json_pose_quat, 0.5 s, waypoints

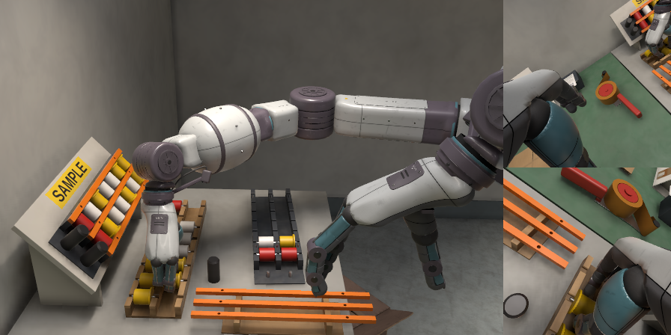R 864 27 46, 1 -26 -97, -3 97 -26, 19, tips 22 31 153, 23 85 155, 9 55 93. L 520 398 334, 0 0 -100, -100 0 0, 119, tips 22 14 152, 30 -130 154, 6 -130 154. Base. Camera 654 929 726, 4 -91 -42, -100 -4 0
{"right": {"position": [0.864, 0.027, 0.046], "rotation": [0.002, -0.014, 0.992, -0.129], "gripper": 0.019, "thumb": [0.022, 0.031, 0.153], "index": [0.023, 0.085, 0.155], "middle": [0.009, 0.055, 0.093]}, "left": {"position": [0.520, 0.398, 0.334], "rotation": [0.001, 0.707, -0.707, 0.000], "gripper": 0.119, "thumb": [0.022, 0.014, 0.152], "index": [0.030, -0.130, 0.154], "middle": [0.006, -0.130, 0.154]}, "base": [0.000, 0.000, 0.000]}

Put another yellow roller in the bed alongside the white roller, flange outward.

{"right": {"position": [0.864, 0.024, 0.036], "rotation": [0.002, -0.018, 0.992, -0.127], "gripper": 0.000, "thumb": [0.022, 0.038, 0.152], "index": [0.024, 0.075, 0.153], "middle": [0.009, 0.054, 0.090]}, "left": {"position": [0.520, 0.398, 0.335]}}
